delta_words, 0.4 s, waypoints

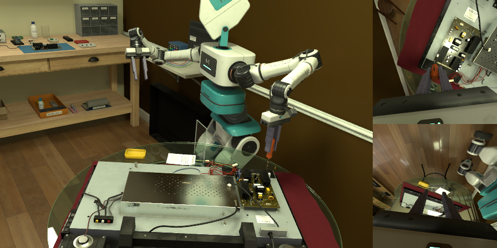R -213 581 1838, 20 82 -54, 93 0 36, 46. L 395 675 1275, 0 100 -1, -83 0 -56, 23. Base. Camera 888, 3 42 91, 100 -6 0

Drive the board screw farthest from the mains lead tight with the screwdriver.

R near 1 tipaway 0 L right 1 down 5 cw 52 close 22 B500500500
